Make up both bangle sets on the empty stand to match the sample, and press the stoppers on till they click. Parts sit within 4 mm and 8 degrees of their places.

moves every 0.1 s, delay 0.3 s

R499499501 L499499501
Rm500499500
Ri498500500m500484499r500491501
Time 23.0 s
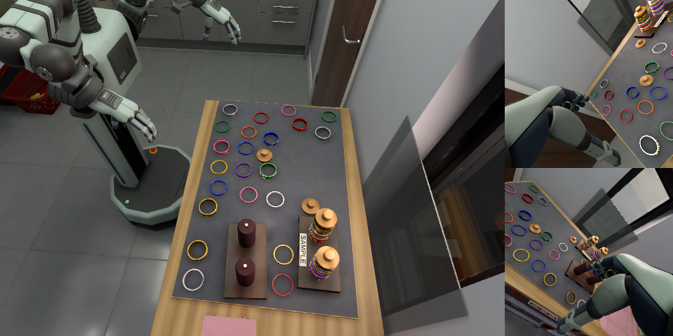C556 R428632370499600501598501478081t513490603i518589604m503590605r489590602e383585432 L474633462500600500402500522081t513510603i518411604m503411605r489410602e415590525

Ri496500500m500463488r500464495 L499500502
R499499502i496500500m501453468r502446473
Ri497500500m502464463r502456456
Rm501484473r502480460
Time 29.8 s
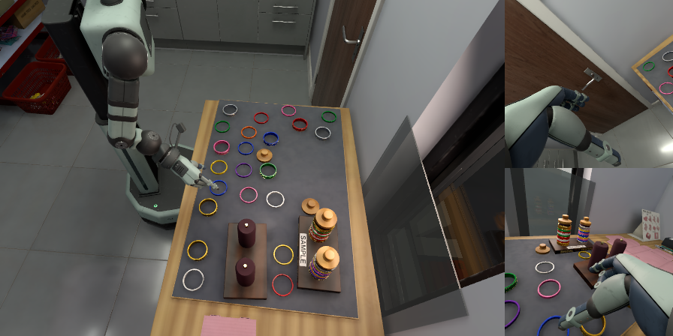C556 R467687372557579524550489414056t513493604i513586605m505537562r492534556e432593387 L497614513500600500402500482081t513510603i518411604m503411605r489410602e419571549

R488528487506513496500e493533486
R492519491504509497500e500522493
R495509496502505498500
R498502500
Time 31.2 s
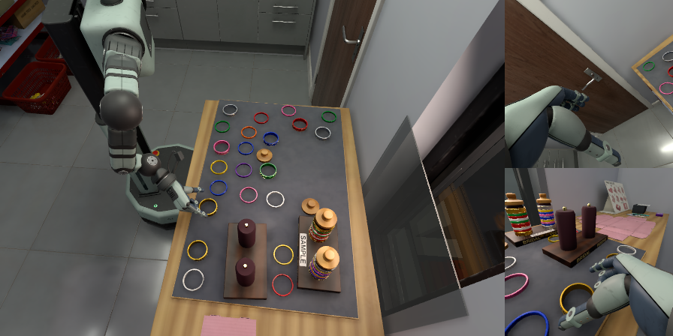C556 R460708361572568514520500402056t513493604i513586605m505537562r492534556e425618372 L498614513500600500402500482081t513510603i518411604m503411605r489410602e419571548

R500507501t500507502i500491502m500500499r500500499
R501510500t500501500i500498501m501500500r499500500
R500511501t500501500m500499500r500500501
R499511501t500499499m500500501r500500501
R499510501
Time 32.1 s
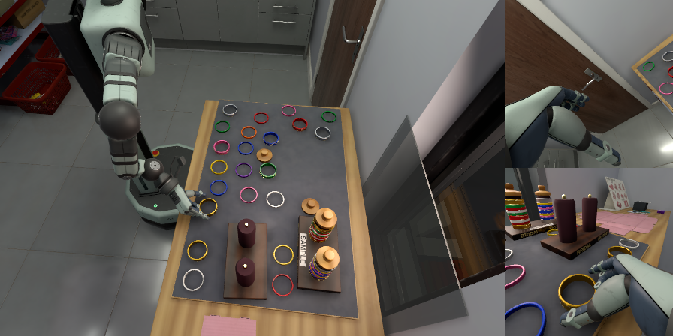C556 R460715361572568514520500402051t513496604i513583606m505537563r491534556e423624370 L497614513500600500402500482081t513510603i518411604m503411605r489410602e419571548

Rt500502500
R499501501t500506500i500497500
R499503501t500509500i500494500
Rt500511500i500491499
Rt500505500i500491499
Rt500505500i500497499
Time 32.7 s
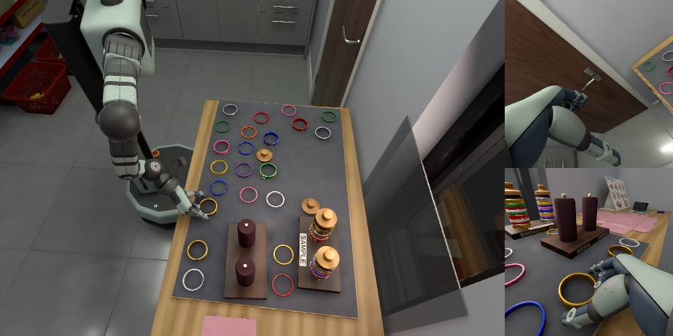C556 R460715361572568514520500402049t513498604i513582606m505537563r491534556e422624370 L498614513500600500402500482081t513510603i518411604m503411605r489410602e419571549

Rt500502500i500499500m500500499r500500499
Rt500507500i500496501m500500498r500500498
Rt500511500i500490501m500500497r500500497
Rt500511499i500488500
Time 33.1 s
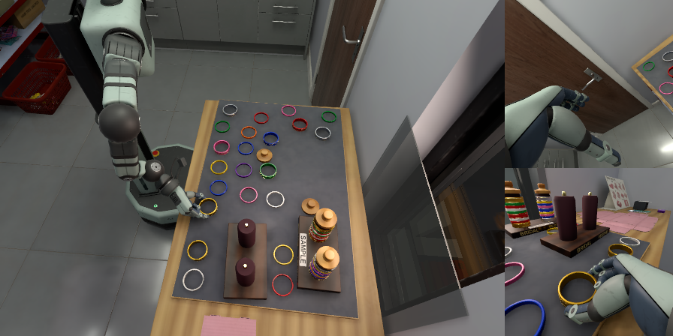C556 R460716361572568514520500402037t513506604i513573605m505537563r491534556e422625370 L497614513500600500402500482081t513510603i518411604m503411605r489410602e419571548

R499498500m500500497r500500498
R500489500t501511499i501488499r500500498
R501478498m500500497r500500498
R508466492i501489500r500500498
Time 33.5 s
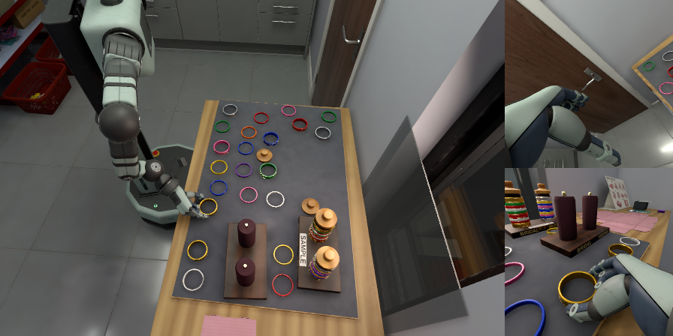C556 R460716361572568514520500402035t513508605i513574606m505537561r491534554e422625370 L497614513500600500402500482081t513510603i518411604m503411605r489410602e419571548

R515459486e528455524
R522458481i501490500m500500498r500500498e532455531
R527459477
R527460475
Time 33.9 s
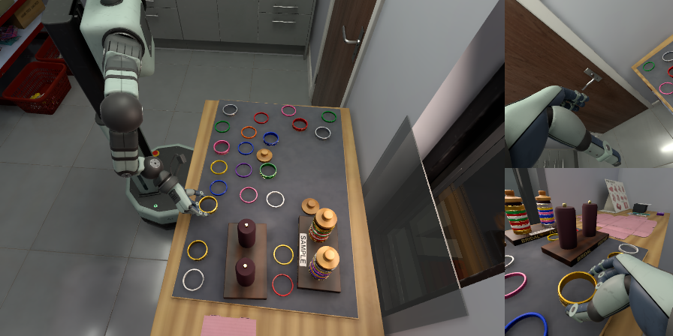C556 R462708359572568514520500402034t513508604i513572605m505537557r491534551e426616373 L497614513500600500402500482081t513510603i518411604m503411605r489410602e419571549

R527459474t500511499m500500498r500501498
R526460475
R527461474
R530472472m500501499r500501499
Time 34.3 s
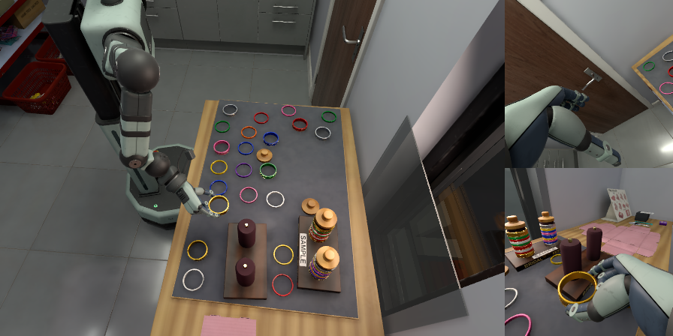C556 R473691350572568515520500402034t513508604i513573606m505537555r492534549e437599387 L498614513500600500402500482081t513510603i518411604m503411605r489410602e419571548

R532486471
R524502478
R512512488
R502510496
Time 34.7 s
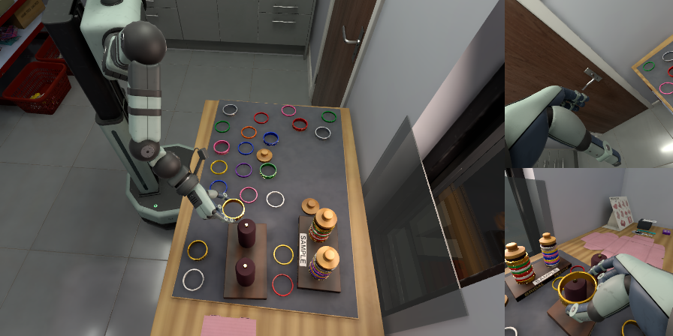C556 R486677339572568515520500402034t513508604i513573606m505537554r491535547e441591395 L497614513500600500402500482081t513510603i518411604m503411605r489410602e419571548

hold
hold
hold
R498506502500500499500
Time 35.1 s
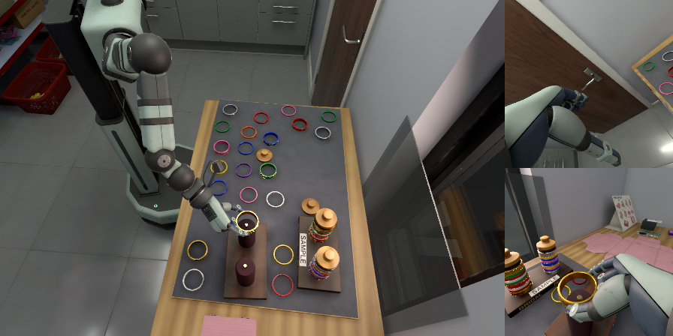C556 R493680332571568515520500402035t512508604i513573606m505538553r491536547e442596392 L498614513500600500402500482081t513510603i518411604m503411605r489410602e419571549

R497513502501500497500
R497517501
R498517500
R498520501
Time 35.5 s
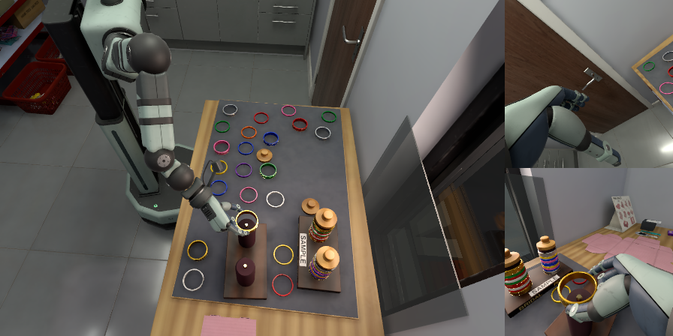C556 R493680332572568514520500402035t512508604i513573606m505538553r491536547e442597392 L497614513500600500402500482081t513510603i518411604m503411605r489410602e419571549

R499524502
R499528502
R499530501
R498532500
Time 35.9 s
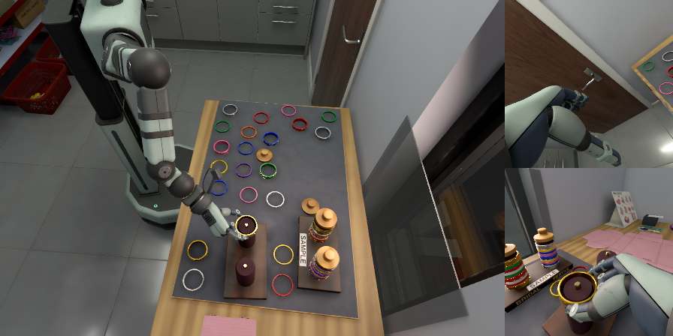C556 R492688332573566515520500402035t512508604i513573606m505538553r491536547e442602387 L497614513500600500402500482081t513510603i518411604m503411605r489410602e419571549

R498531500
R498526501
R499519502
R499510501
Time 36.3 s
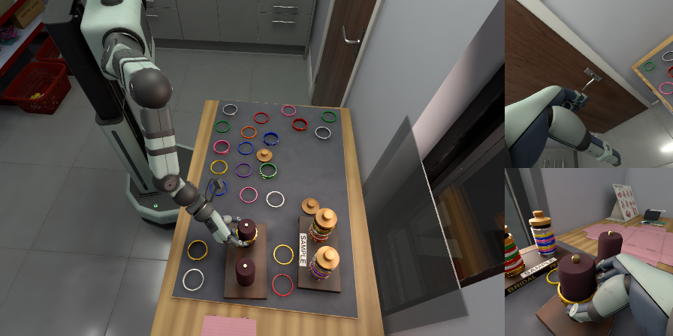C556 R492702333573566515520501402035t512508604i513573606m505538553r491536547e441612382 L498614513500600500402500482081t513510603i518411604m503411605r489410602e419571549

R499502501
hold
hold
R499499501t501508500i500492500
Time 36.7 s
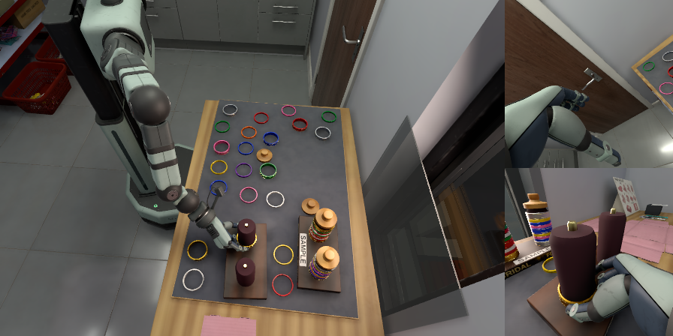C556 R492711332573566515520500402035t512508604i513573606m505538553r491536547e439619378 L498614513500600500402500482081t513510603i518411604m503411605r489410602e419571549

R499500501t500503500i500497500
R499501501t500499500i500501500
hold
R498500501t500499500i500501500
R497497501t500499500i500501500
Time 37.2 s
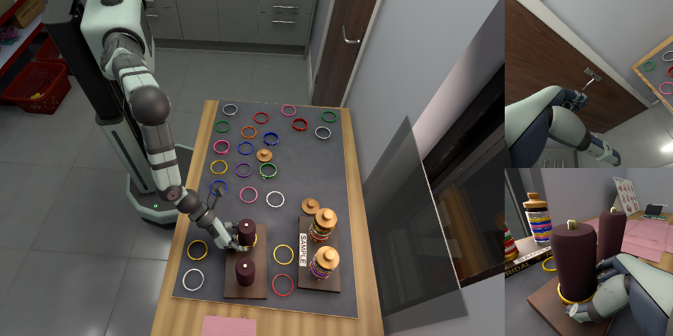C556 R492711333573566515520500402035t513508604i513573606m505538553r491536547e439620378 L498614513500600500402500482081t513510603i518411604m503411605r489410602e419571549

R497487501t500497500i500503500
R498474501500499500500t500492500i500507500m500499503r500499502
R497460500t500489500i500509500m500499506r500499504
R496449500500499500500t500488499i500510498m500499506r500499506
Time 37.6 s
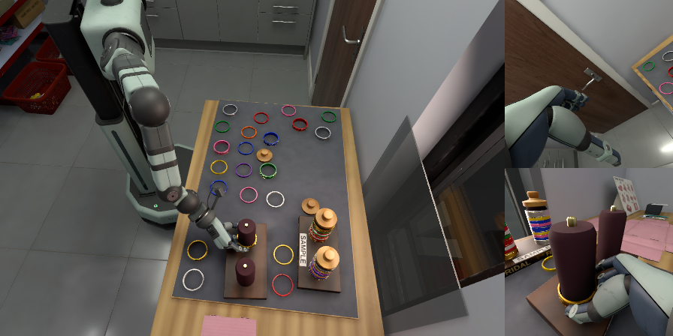C556 R492711333573566515520500402038t512506604i513575605m505538553r491536547e439620378 L498614513500600500402500482081t513510603i518411604m503411605r489410602e419571549

R496443503500498500500m500500505
R499445508500496500500i500503499m500500504r500499504
R510460522500494499500
R521477536500491500500r500500502
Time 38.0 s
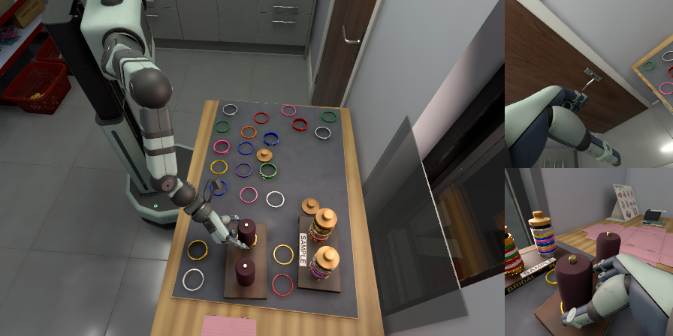C556 R491696332573567516521500402053t512496604i513585605m505537558r492534551e441608384 L498614513500600500402500482081t513510603i518411604m503411605r489410602e419571549

R528490545499489500500
R529498549499489500500
R525503550500489500500
R521505552500489500500
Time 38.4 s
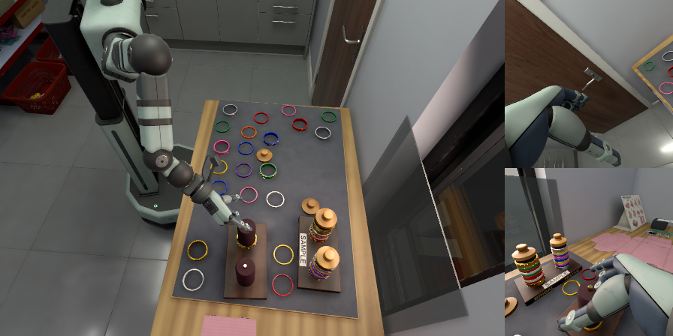C556 R495680341571566522529500404058t512492604i513588604m505537562r492534555e443596394 L497614513500600500402500482081t513510603i518411604m503411605r489410602e419571549

R514508553500489500500
R509511555500488500500
R505513554500488500500
R501515554500489500500
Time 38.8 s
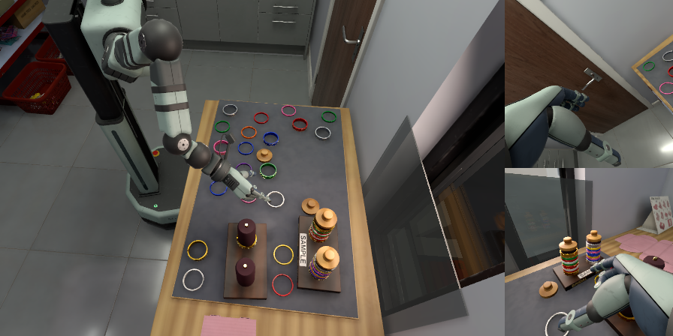C556 R506680362567567533544500410058t512492604i513588604m505537562r492534555e448593401 L498614513500600500402500482081t513510603i518411604m503411605r489410602e419571548

R499517554499489500500
R499517554499489500500e515511509
R499516554500489501500
R499517555500489501500
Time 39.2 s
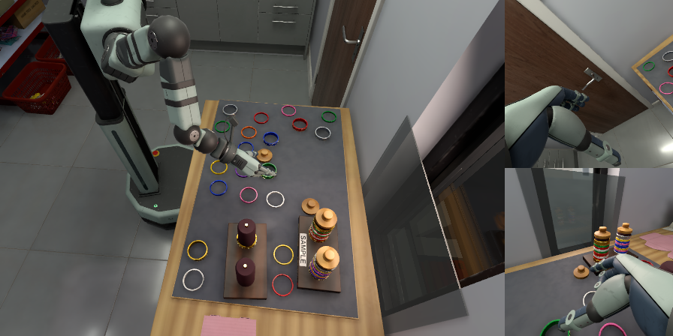C556 R509686385561567543558500419058t512492604i513588604m505537562r492534555e452594405 L497614513500600500402500482081t513510603i518411604m503411605r489410602e419571548

R499516555500489500500
R499516554500489500500
R499516554500489500500
R499517554500489500500
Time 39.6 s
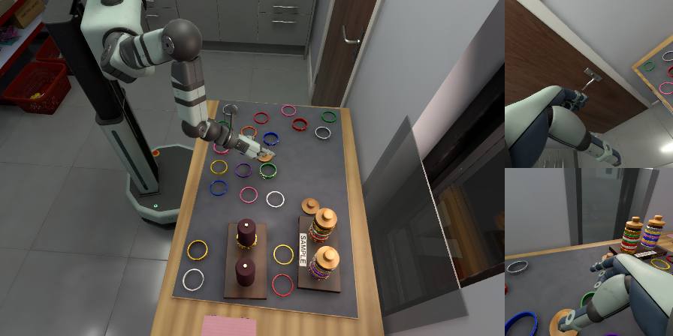C556 R508694408552568551570500429058t512492604i513588604m505537562r492534555e458599409 L498614513500600500402500482081t513510603i518411604m503411605r489410602e419571548

R499517555500489500500
R500516554500490500500e517517527
R500516553500490500500e516515531
R499515551500490500500e514514531
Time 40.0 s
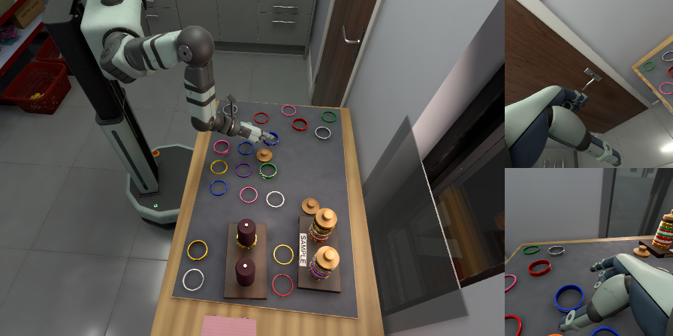C556 R508701431544568559581500441058t512492604i513588604m505537562r492534555e464605414 L497614513500600500402500482081t513510603i518411604m503411605r489410602e419571548

R498512541500491500500
R499508529500494500500
R499504515
R498501505500499500500
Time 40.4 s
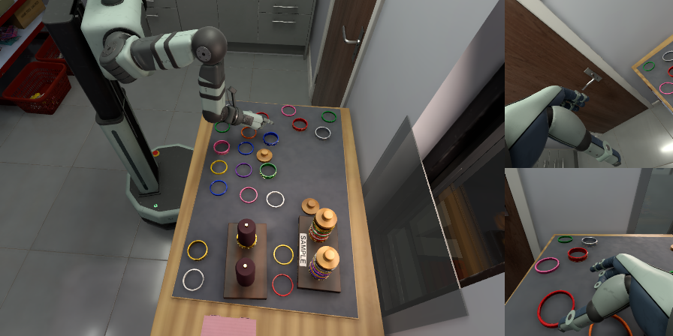C556 R507708454534568565588500453058t512492604i513588604m505537562r492534555e471612426 L498614513500600500402500482081t513510603i518411604m503411605r489410602e419571548

R498499500
hold
hold
hold
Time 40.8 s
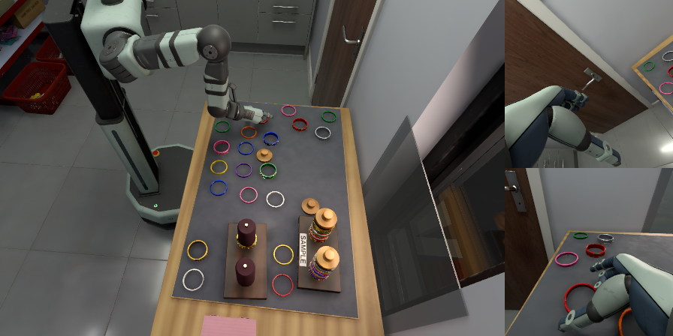C556 R507711462531568566591500458058t512492604i513588604m505537562r492534555e472614431 L498614513500600500402500482081t513510603i518411604m503411605r489410602e419571548

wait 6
R499513499t500507501i500492501
R499524498t500510501i500489501
R498519498t500513501i500487501
R499507499t500512500i500489500
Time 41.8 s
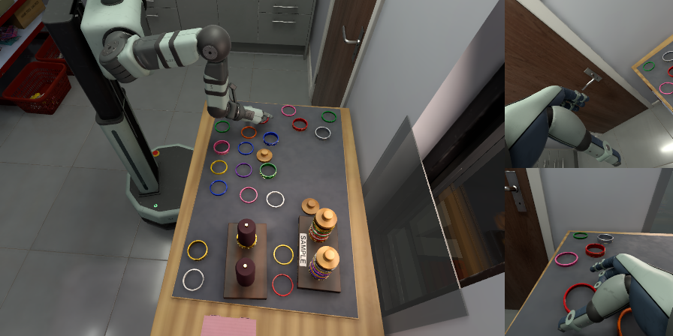C556 R507711462530568567591500458058t512492604i513588604m505537562r492534555e472614431 L497614513500600500402500482081t513510603i518411604m503411605r489410602e419571548

Rt499507500i500494500
Rt498506500i499494500
Rt498506500i500494500
hold
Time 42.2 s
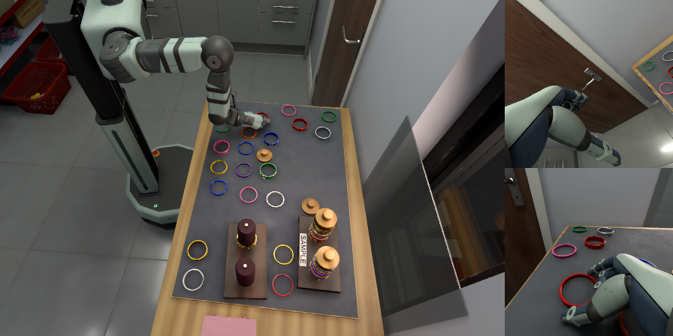C556 R507717461530568567591500458043t515501604i513576605m505537562r492534555e474621430 L497614513500600500402500482081t513510603i518411604m503411605r489410602e419571548

Rt498511500i500490500m500500498r500500498
R498499500t498514500i500487500m500500497
R498489499r500500497
R497478494499502500500t498513499i500487499m500500497
R495471479499504500500t501512499r500500498
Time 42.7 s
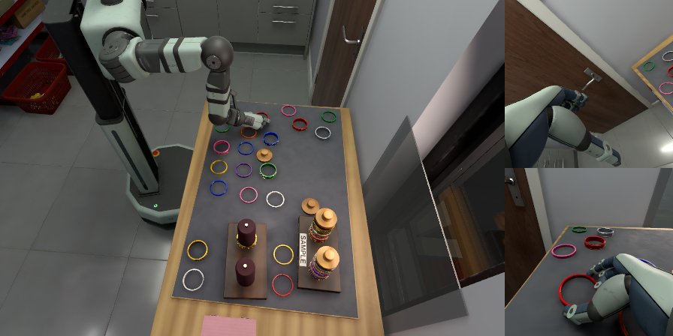C556 R507717461531568567591500458037t515505604i513573605m505537561r492534554e474621430 L497614513500600500402500482081t513510603i518411604m503411605r489410602e419571548

R493471463500505500500m500500497r500500498
R492475453500505500500
R491480448500506500500t501513500m500500497r500500498
R492482447500506500500
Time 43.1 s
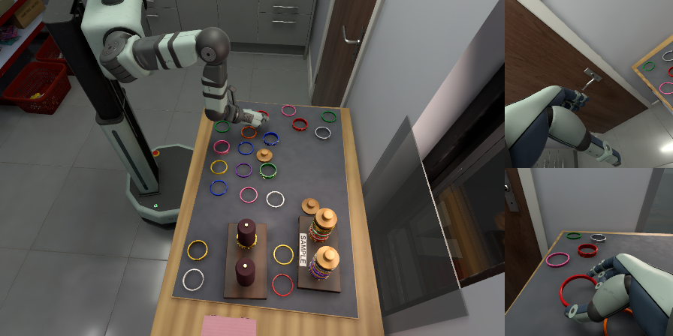C556 R506709455533569565589500455036t513506604i512571605m505537558r492534552e472614428 L498614513500600500402500482081t513510603i518411604m503411605r489410602e419571548

R492482447500506500500i501489500m500500498r500501498
R492481448500506499500e482487479
R491481448500506499500
R492481448500506500500i501487499m500501499r500501498
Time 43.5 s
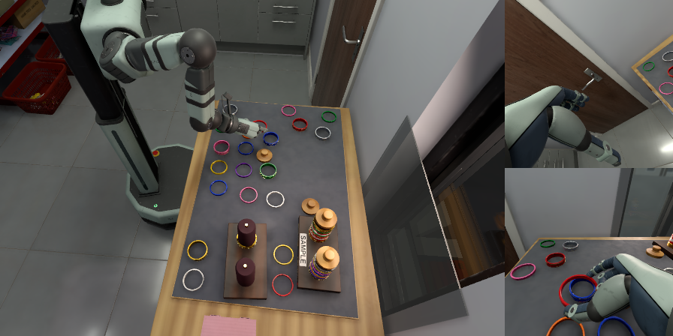C556 R504701435537569562586500448036t514506605i512571605m505537555r492534550e465606414 L497614513500600500402500482081t513510603i518411604m503411605r489410602e419571548

R492482448500506500500
R492482447500506500500
R492482447500506500500
R492482448500506500500
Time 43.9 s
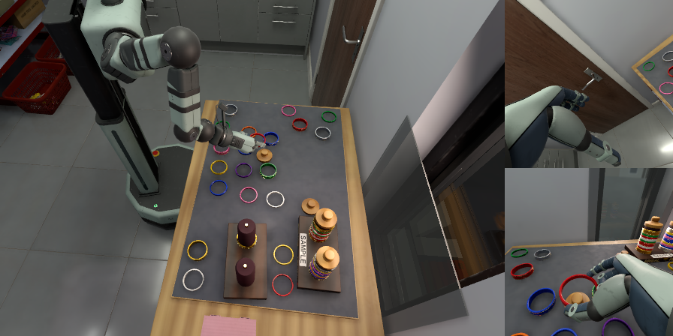C556 R501693410543568559580500440036t514506605i512572605m505537553r491536548e457600405 L497614513500600500402500482081t513510603i518411604m503411605r489410602e419571548

R492481448500507500500
R492481448499507499500
R492483447499506499500
R492486447500506500500
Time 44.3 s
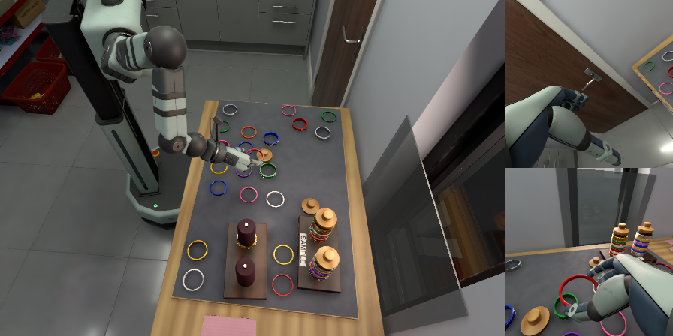C556 R499686390548568555576500435036t514506605i512572605m505538553r491536547e450596400 L498614513500600500402500482081t513510603i518411604m503411605r489410602e419571548

R492489446500507500500
R491492445500507500500
R491495446500506499500
R492497446500506500500
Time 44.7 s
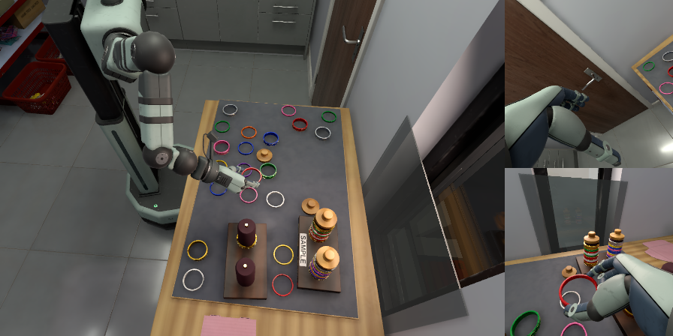C556 R496679364553568550569500427036t514506605i512572605m505538553r491536547e444596394 L497614513500600500402500482081t513510603i518411604m503411605r489410602e419571548

R492499449499506500500
R494504463499505500500
R496509478499504499500
R498507491
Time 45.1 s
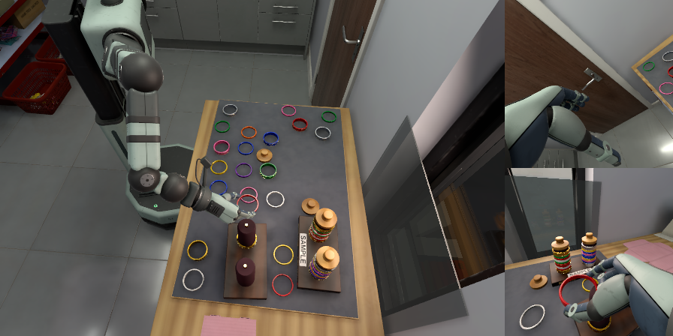C556 R494678343557568546563501422036t514506605i512572605m505538553r491536547e438603385 L497614513500600500402500482081t513510603i518411604m503411605r489410602e419571549

R498502499500501500500
R499499502500501500500
hold
hold
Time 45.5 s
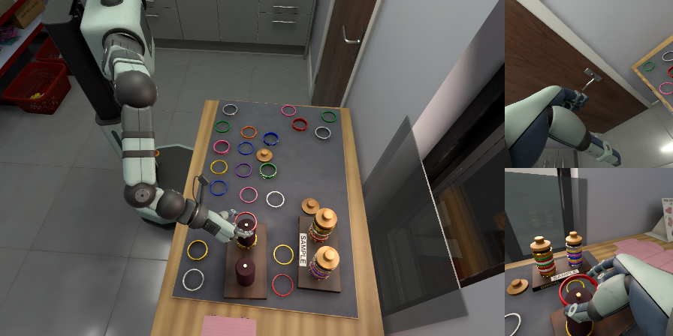C556 R493681331559568543558500419036t514506605i512572605m505538553r491536547e434609379 L498614513500600500402500482081t513510603i518411604m503411605r489410602e419571549

R500506500501500499500
R500513500501500497500
R499518500501500498500
R499519501
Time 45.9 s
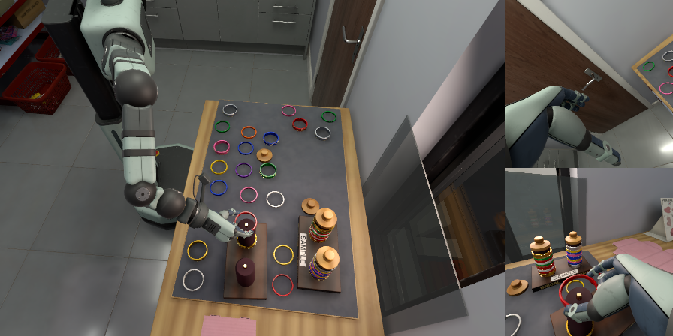C556 R493681331560568542558500418036t514506605i512572605m505538553r491536547e434609379 L497614513500600500402500482081t513510603i518411604m503411605r489410602e419571549

R499523501
R499528501
R499532501
R499534501
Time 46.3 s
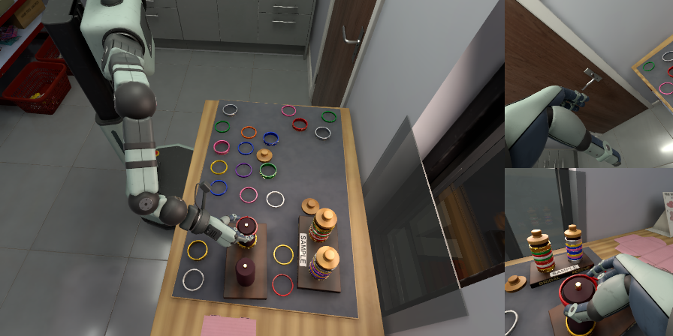C556 R493688331561566543558500418036t514506605i512572605m505538553r491536547e432615376 L497614513500600500402500482081t513510603i518411604m503411605r489410602e419571549

R498530501
R498523501
R499512501
hold
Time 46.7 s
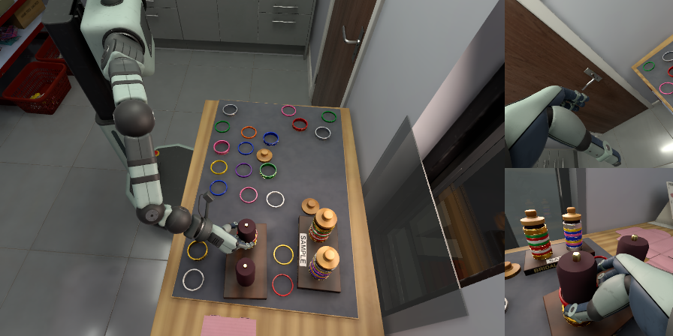C556 R493703331561566543558500418036t514506605i512572605m505538553r491536547e430625373 L498614513500600500402500482081t513510603i518411604m503411605r489410602e419571549

hold
hold
R498499501t501509500i501491500
R498500501t500503500i500497500
